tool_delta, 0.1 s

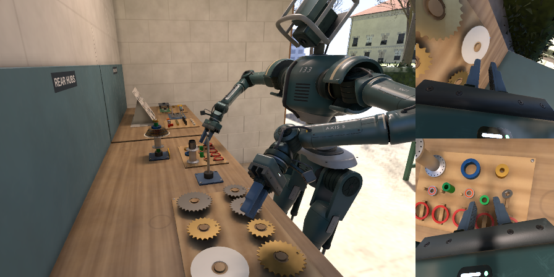R -31 408 1243, -48 82 -31, -55 -1 83, 34. L 87 324 479, -55 64 -53, -47 -77 -44, 18. Base. Camera 453, -1 30 95, 100 2 0

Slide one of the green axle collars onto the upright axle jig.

R494499521 L500500500
